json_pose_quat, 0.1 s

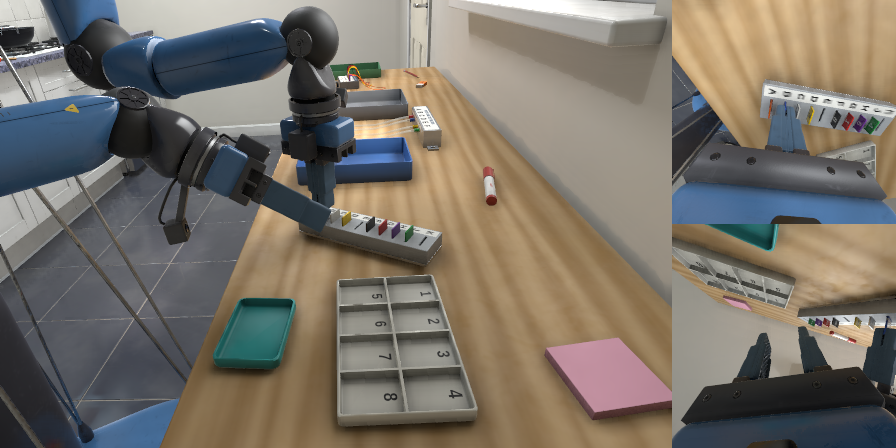R 436 -12 102, 85 -3 -53, -23 88 -41, 40. L 435 129 55, 0 0 -100, 86 -51 0, 1. Camera 492 -468 337, -6 88 -48, 100 3 -6
{"right": {"position": [0.436, -0.012, 0.102], "rotation": [0.467, -0.205, 0.850, -0.128], "gripper": 0.040}, "left": {"position": [0.435, 0.129, 0.055], "rotation": [0.001, 0.868, 0.496, 0.001], "gripper": 0.001}}

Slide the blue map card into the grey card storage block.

{"left": {"position": [0.435, 0.129, 0.049], "gripper": 0.000}}
